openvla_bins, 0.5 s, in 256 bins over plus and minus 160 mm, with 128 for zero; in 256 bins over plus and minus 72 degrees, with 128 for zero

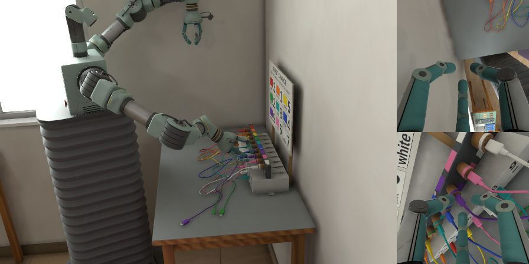R 210 101 1742, 81 53 26, -59 75 30, 32, tips 0 -24 147, 21 12 147, -21 12 146. L -20 -456 2027, 7 92 39, 37 34 -86, 30, tips 0 23 147, 20 -11 147, -20 -11 147. Camera 902, -7 -92 -39

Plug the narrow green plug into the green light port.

89 110 81 133 151 157 19 128 134 126 122 124 126 133 125 126 128 128 128 128 128 128 55 128 128 128 128 128 128 128 128 128
